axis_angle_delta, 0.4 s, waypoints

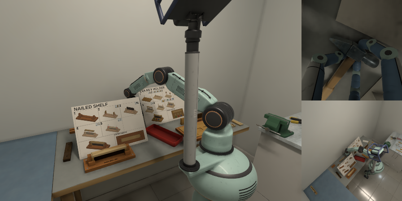R 605 230 15, 6 -6 -100, -100 6 -6, 31, tips 0 -18 146, 37 2 146, -2 15 142. Base. Camera -522 612 634, 84 -41 -35, -43 -90 0

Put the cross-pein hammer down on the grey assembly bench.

position: 0.0 0.0 0.1; rotation: 0.93 -0.02 -0.37 0.1; gripper: 6.8; thumb: 0.0 -2.2 0.1; index: 0.5 2.1 0.0; middle: -3.0 0.6 0.4
base: 0.0 0.0 0.0
